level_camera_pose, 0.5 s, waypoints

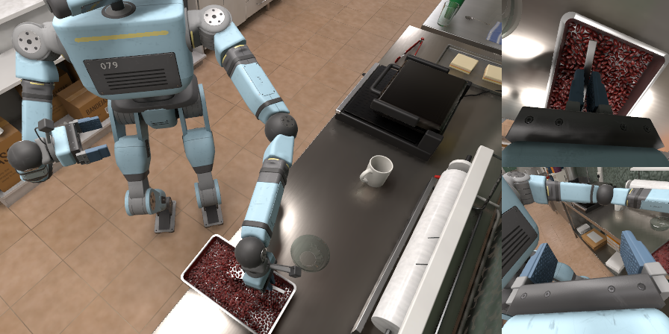R -398 646 584, 90 7 43, 42 5 -90, 94. L 41 951 301, 26 96 -13, -42 -1 -91, 9. Camera 1023, 0 80 60, 100 0 0
R400661396590507543542505410094 L510738325526596487458499409009

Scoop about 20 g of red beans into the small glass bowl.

R401661396 L510737324527596488458500409000
